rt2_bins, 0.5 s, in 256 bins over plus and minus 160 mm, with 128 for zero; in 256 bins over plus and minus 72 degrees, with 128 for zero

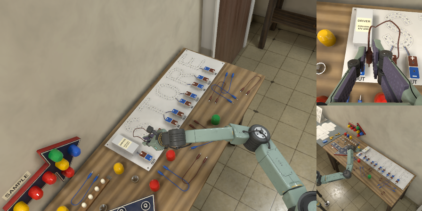R 920 213 943, 68 21 -70, 33 -94 4, 11. Base. Camera 281 558 2102, 52 -36 -78, -65 -76 -8

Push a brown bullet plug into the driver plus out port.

0 142 147 84 136 118 124 234 128 128 128
